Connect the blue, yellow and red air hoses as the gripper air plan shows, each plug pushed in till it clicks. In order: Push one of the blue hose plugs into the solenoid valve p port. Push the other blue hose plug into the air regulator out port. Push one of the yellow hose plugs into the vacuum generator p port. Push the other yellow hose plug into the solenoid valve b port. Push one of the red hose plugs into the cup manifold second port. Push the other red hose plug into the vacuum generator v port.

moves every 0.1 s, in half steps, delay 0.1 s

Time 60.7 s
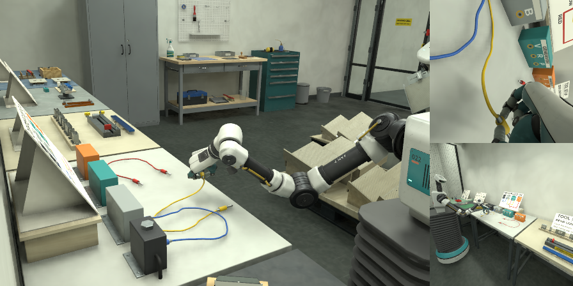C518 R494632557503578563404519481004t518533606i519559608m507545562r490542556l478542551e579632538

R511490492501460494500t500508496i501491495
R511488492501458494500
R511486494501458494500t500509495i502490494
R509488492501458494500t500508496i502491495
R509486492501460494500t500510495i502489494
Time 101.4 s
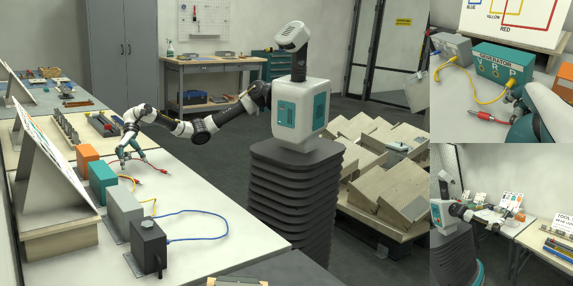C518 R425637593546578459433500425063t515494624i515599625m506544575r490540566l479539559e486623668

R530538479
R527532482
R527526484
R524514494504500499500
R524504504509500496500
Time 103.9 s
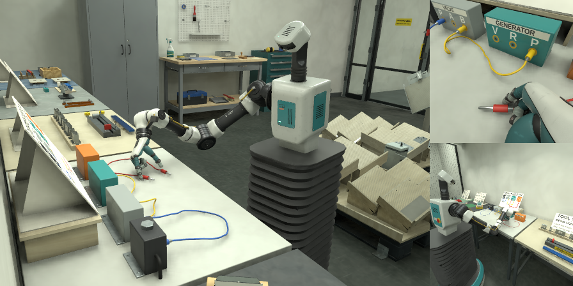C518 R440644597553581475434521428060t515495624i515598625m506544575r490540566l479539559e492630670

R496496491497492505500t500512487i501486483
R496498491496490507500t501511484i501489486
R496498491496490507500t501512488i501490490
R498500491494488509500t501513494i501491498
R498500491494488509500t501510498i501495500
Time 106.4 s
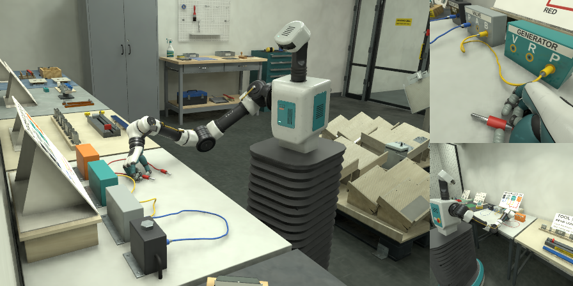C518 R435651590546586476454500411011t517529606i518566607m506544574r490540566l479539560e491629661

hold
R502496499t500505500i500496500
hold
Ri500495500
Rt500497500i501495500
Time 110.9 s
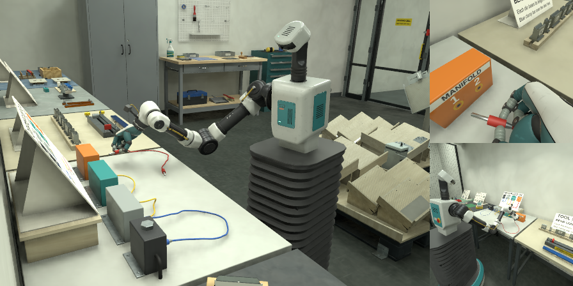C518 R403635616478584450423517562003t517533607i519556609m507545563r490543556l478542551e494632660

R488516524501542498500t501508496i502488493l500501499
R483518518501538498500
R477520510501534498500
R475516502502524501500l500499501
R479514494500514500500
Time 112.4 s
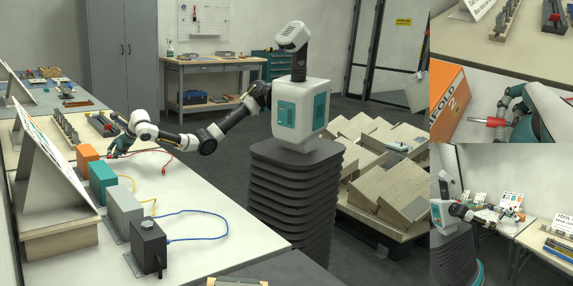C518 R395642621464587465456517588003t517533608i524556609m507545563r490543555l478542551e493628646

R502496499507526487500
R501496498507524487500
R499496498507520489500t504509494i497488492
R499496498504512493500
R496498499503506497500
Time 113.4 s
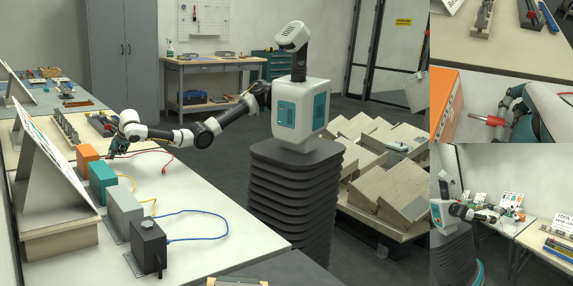C518 R394643620468592478476515596003t518533607i523556609m507545563r490543555l478542551e489617635

R495496495500486500500
R494496498499480502500
R492498500499480502500
R494498500500486500500
R496496499500494500500
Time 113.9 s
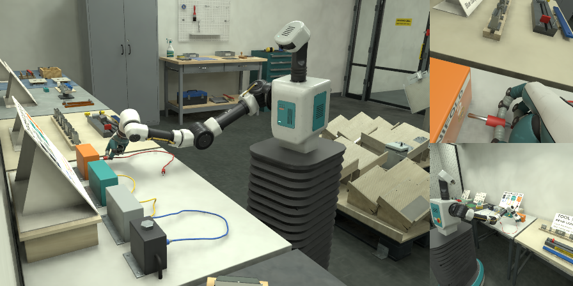C518 R392643619471592474464515592003t519533607i523556609m507545563r490543555l478542551e489618636

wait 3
R504496501
hold
R506496502
hold
hold
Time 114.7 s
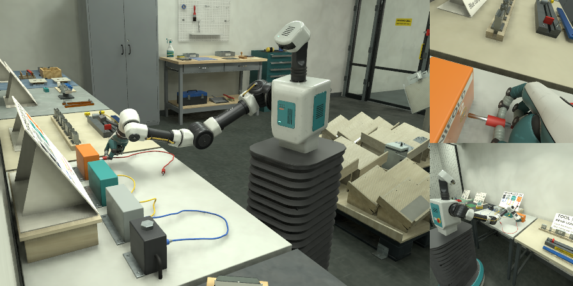C518 R392643619471592473462515591003t519533607i523556609m507545563r490543555l478542551e488618637

hold
R500496500
R497496497
R493494494
R490494491
R489494489499500502500
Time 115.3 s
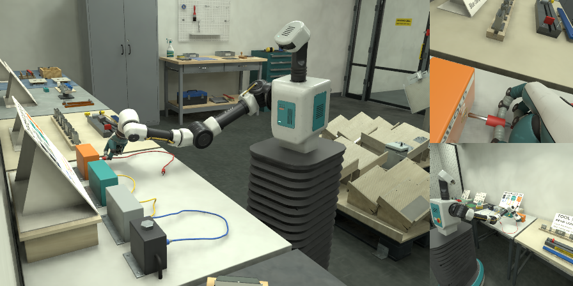C518 R391643619472592473463515592003t519533607i523556609m507545563r490543555l478542551e488617636

R488494491497500505500
R486494490495502511500
R484494492494502515500
R483494487t504510495
R479494486t504512494i499485490
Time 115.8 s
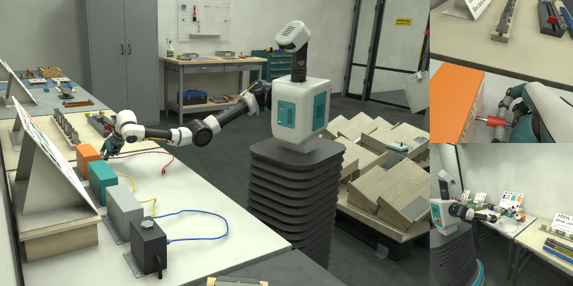C518 R387643616467590471462515591003t518533607i522556609m507545563r490543555l478542551e487615634

R477494486t505514492i500483488
R475494485t506516490
R477494486t507518489i503482488
R482494489t507520487i504481487
Rt503520488
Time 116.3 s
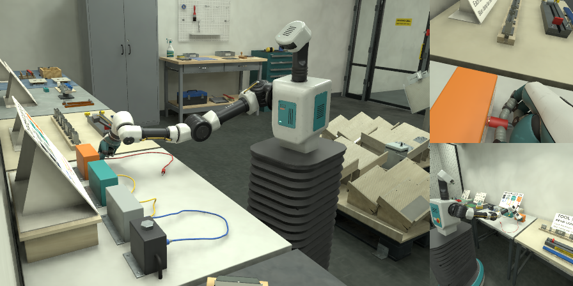C518 R383643614465589471462515591003t516533607i519556608m507545563r490543555l478542551e485607631

hold
hold
R493496496499500502500
hold
hold
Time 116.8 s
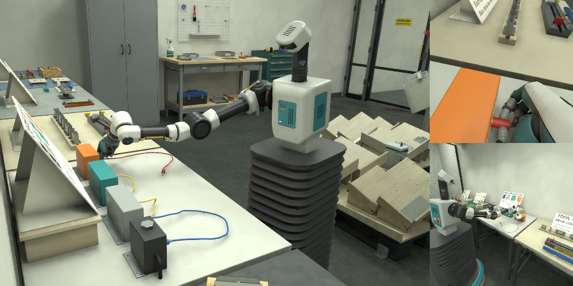C518 R382643613464589471462515591002t513534606i519556608m507545563r490543555l478542551e485606630

R499494498t504510495i502489494
R502494501t501500500i500499500
Rt500497500i500502500
R504494501t500495501i500504500
R507484504t501492501i499509499m500499503r500499502l500499501
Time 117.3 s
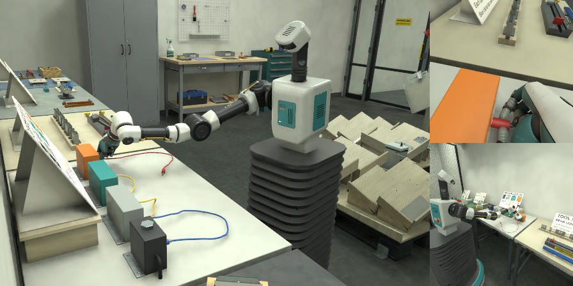C518 R382643613464588470462515591004t513533607i518558609m507545563r490543555l478542551e485607631

R514470508t503492501i499509499m500499507r500498506l501497503
R523450508500494500500t504499499i499505499m500498507r500499504l501498505
R532438502501486502500m500499507r500497504
R543442495501476504500t502504499i500499500m500500505r500499505l500500502
R554458485503466505500l500501503
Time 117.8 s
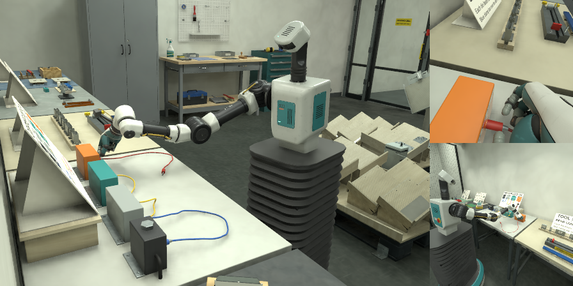C518 R385635614465588469459515590013t516526607i517567608m507543571r490541560l479539555e486612633

R565476480503460505500
R574486478503460505500r500500502l500500503
R586492481500462506500
R595496486500462506500
R600500491503462505500l501500501
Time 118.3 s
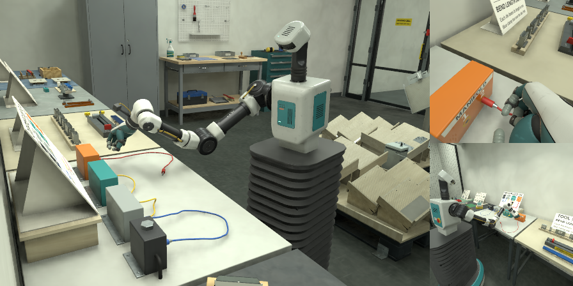C518 R401630610471587461433510574011t517529606i517566608m507543574r490540566l478539559e494627641

R598502497503462503500
R595502502504462501500
R587504509504462501500m500500501
R580504511506460502500
R576506512506458502500
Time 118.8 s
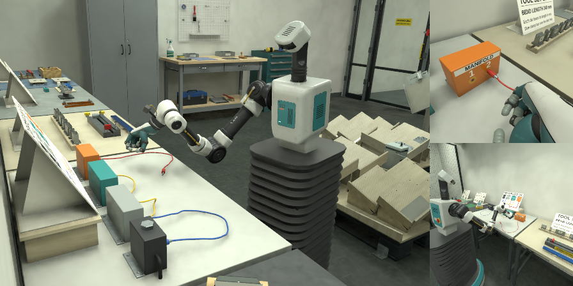C518 R422630609479588456415506553011t517529606i517566608m507543574r490540566l479539560e504640653

R571506513506458502500
R569506514506460502500
R567508514506458502500
R563510511505460503500
R556514509503464503500
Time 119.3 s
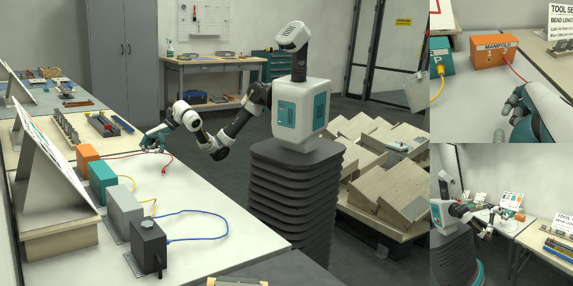C518 R439633612492590456402502522011t517529606i517566608m507543574r490540566l479539560e508644674

R548516505503468503500
R533516500502478501500
R522514495502486501500
hold
R505502495
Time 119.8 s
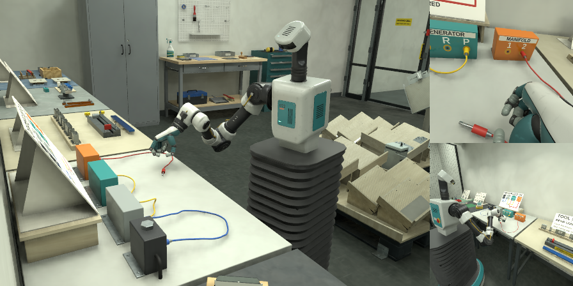C518 R451637614501591459400500496011t517529606i517566608m507543574r490540566l479539560e510640691

hold
hold
hold
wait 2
R501496496
hold
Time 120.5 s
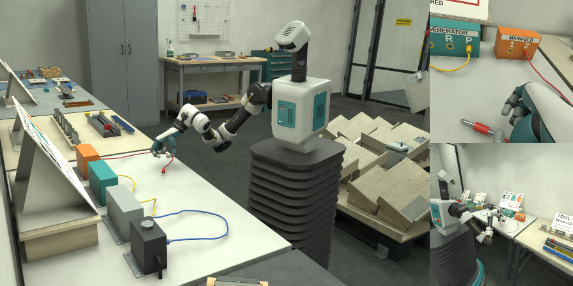C518 R451638613502591459400500495011t517529606i517566608m507543574r490540566l479539560e511641691

hold
hold
R503510495496500499500
R503524488490500499500
R505540481484502500500
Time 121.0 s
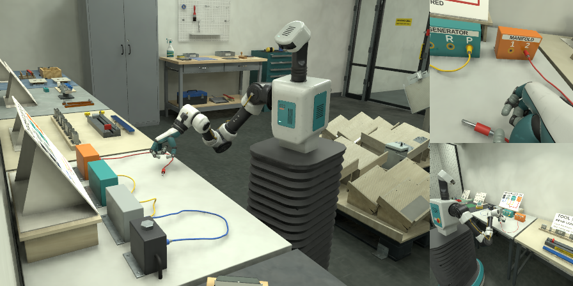C518 R451639613502591458400500495011t517529606i517566608m507543574r490540566l479539560e511641691

R507544475482502499500
R507544475486500498500
R503536480
R503528488
R502516494
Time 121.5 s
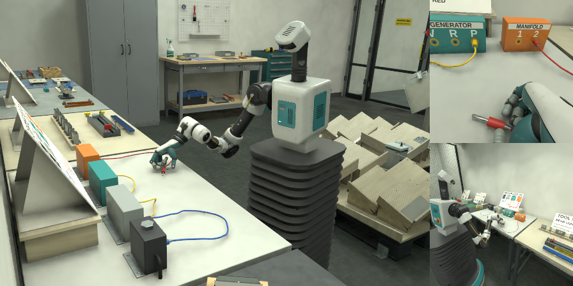C518 R452649607503586449400500495011t517529606i517566608m507543574r490540566l479539560e520647689

R502506499
hold
hold
hold
hold
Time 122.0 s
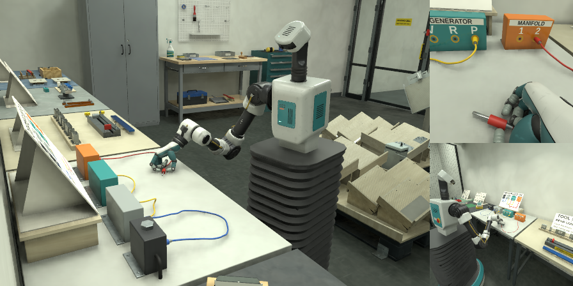C518 R452651607503586449400500495011t517529606i517566608m507543574r490540566l479539560e522648688

hold
Rt500505500i500495500
hold
Ri501495500
Ri500495500
Rt500496500i500497500
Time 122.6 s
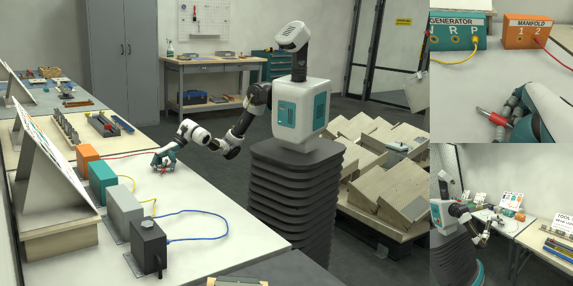C518 R452651607503586449400500495005t517533607i518561608m507543574r490540566l479539560e522648687

Rt500499499i500498499m500500499
Rt501502498i501497498m500500497r500501498l500500498
Rt501506498i501496497r500500497
Rt501507498i501494497m500500497l501500497
Rm500500497r500500497
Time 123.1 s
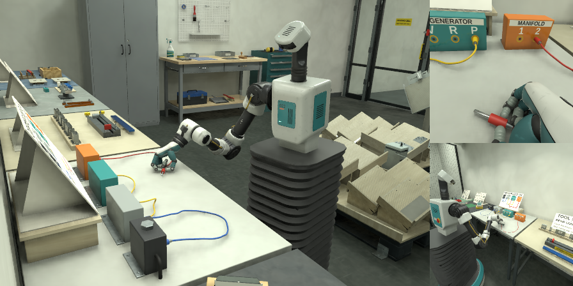C518 R452651607503586449400500495003t518533606i519559607m507543572r490540564l479540558e522648687

Rm500500497r500500497l501501498
Ri501494498m500500497l500500498
Rm500500497r500500497l500500498
R502494499t501507497i502492496m500500497l500500498
R502486499t502513493i503487492m500500497r500501498l500501498
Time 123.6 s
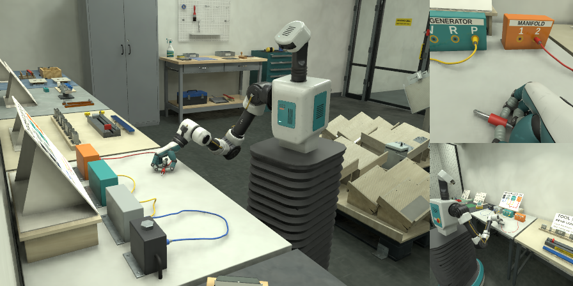C518 R452651607503586449400500495003t518533606i518558608m507544567r490540560l479540554e522648687

R501472496500502500500t502518489i504482488m500501498r500501498l500501498
R497454487499508498500t502518490m500501498l500501498
R490440475498514493500t502519490i504481488m500501498r500501498
R480438459497524489500l500501499
R473448447497530487500
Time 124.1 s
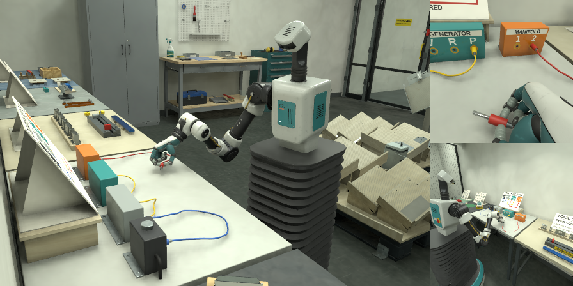C518 R450642604502585447400503501002t517534606i518558608m507545563r490541557l478541552e519649680

R471458438496534484500i504481487r499501499
R471466437494534482500
R472470435494534482500
R470472434494534482500
R471476430494532482500
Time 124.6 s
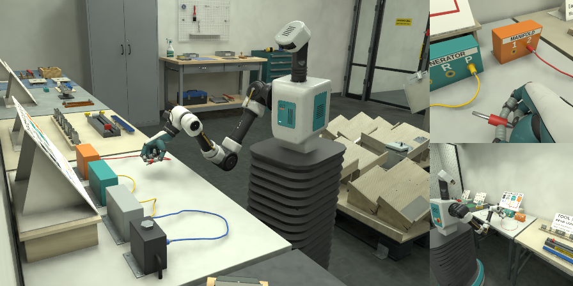C518 R442634589499583444406518528002t517534606i519558608m507545563r490542556l478542551e516646645

R469478428492532481500
R472486424492532481500
R475490423493532480500
R484500427493532480500
R497506435492534481500
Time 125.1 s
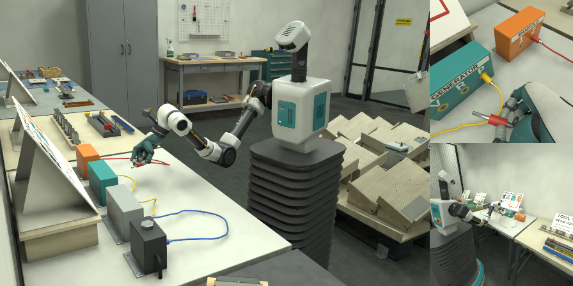C518 R435631571497580440421535550002t517534606i519558608m507545563r490542556l478542551e512634623

R510514447491536487500
R520516456490538489500
R524522463492538492500
R522524464493538494500
R511530466493534496500
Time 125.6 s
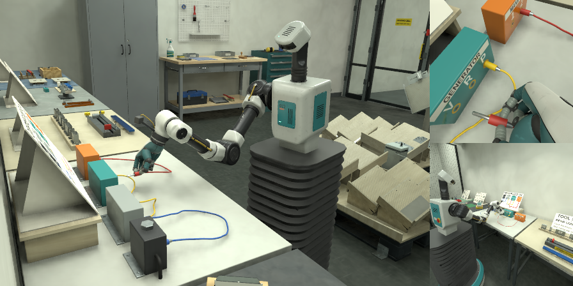C518 R437635560487576436443547568002t517534606i519558608m507545563r490542556l478542551e516628612

R500530467495528497500
R490524477496518499500
R486514484
R490504491
R497498497500500500500
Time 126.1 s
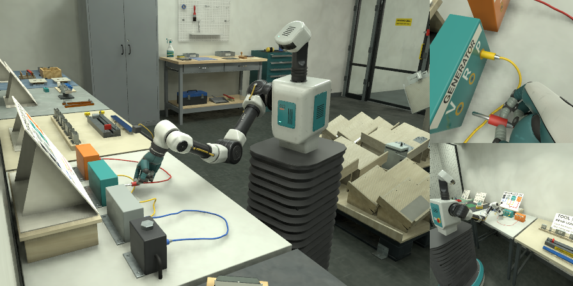C518 R435642553477574437456550575002t517534606i519558608m507545563r490542556l478542551e518625608

hold
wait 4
Rt504518490i504481486r500501500
hold
hold
R500498500495500495500
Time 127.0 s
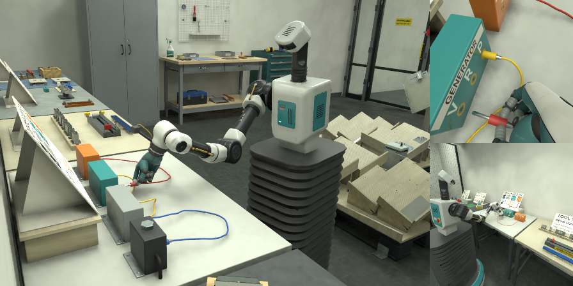C518 R435642553477574437456550575002t517534606i519558608m507545563r490543556l478542551e517624608

R499498498489500489500
R493498496482500483500
R491500494480498482500
R487500493485498486500
R486498490
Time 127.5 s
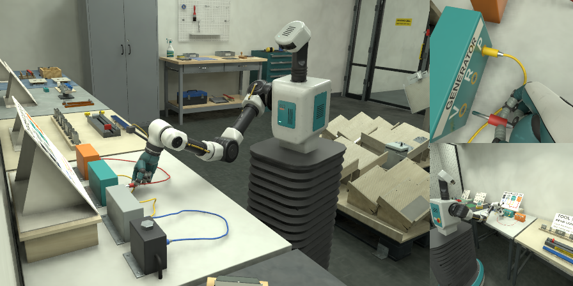C518 R434642552483571431460559570002t517534606i519558608m507545563r490543556l478542551e513624610

R486494490
R486496490
R486496490
R484496490
R484496490
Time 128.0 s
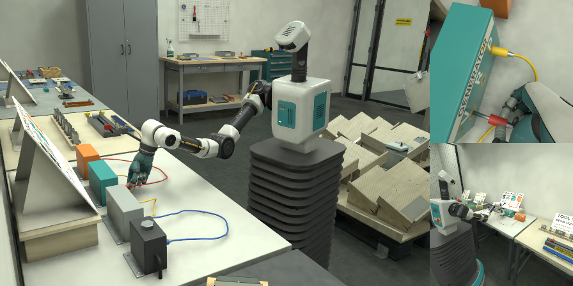C518 R430642550487568428463564567002t517534606i519558608m507545563r490543556l478542551e509620610

R482496489
R481496487
R479494486
R479496486
R475494485
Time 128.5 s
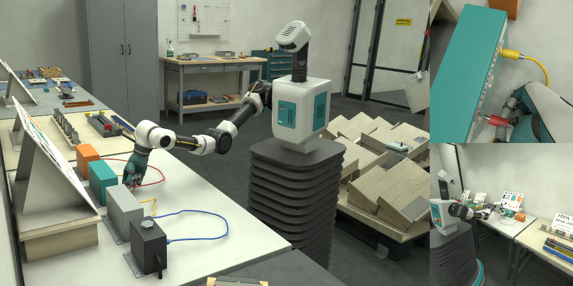C518 R426643547487568428463564567002t516534605i519558608m507545563r490543556l478542551e506614609

R477494486
R482494489
Rt504519490i504482488
hold
hold
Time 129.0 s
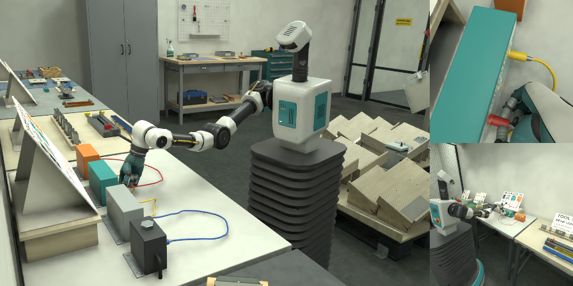C518 R423643546487568428463564567002t515535605i518558608m507545563r490543556l478542551e504609607

hold
hold
R497496497t503510496i502490495
R502496501t501500500i500499500
R504496501t500498500i500502500
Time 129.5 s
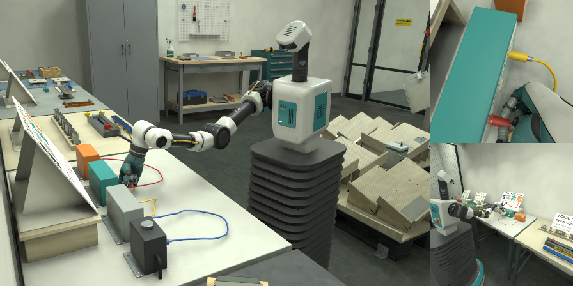C518 R423642545487568428463564567002t513535605i518558608m507545563r490543556l478542551e504609607

R504496501t500495500i500504500
R505490505t501493500i499509499m500499503r500499502l500499501
R509478515t503491501i499509499m500500506r500498504l501498505
R512460524t503495501i499505500m500500506r500499503l500499503
R519446530t503499501m500500506r500499506l501498503
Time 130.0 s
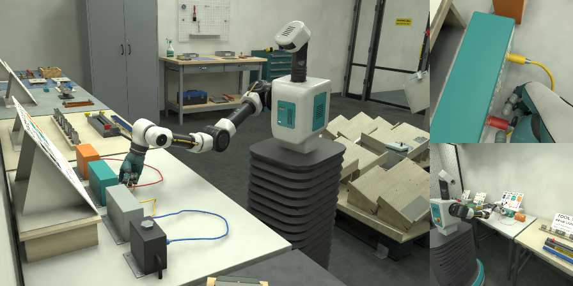C518 R423640547487568428463564567015t515526606i517568607m507544567r490541559l478540554e504612608

R525428531m499499505l501498503
R531418531i500499500m499499504r500499505
R536418526r500500502l500500502
R536430522500500500500r500500502l500500501
R529450516m500500501l500500501
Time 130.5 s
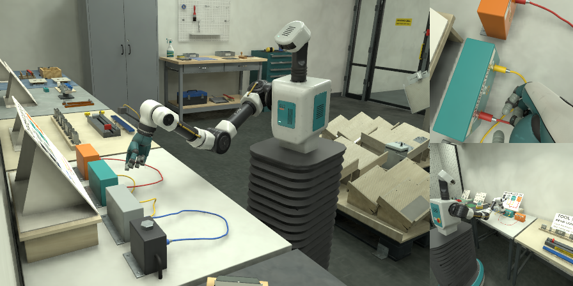C518 R429624554486568428463564567014t517526606i517568608m506543573r490540565l479538558e505614609

R520466511l500500501
hold
R506490502
R504496499
hold
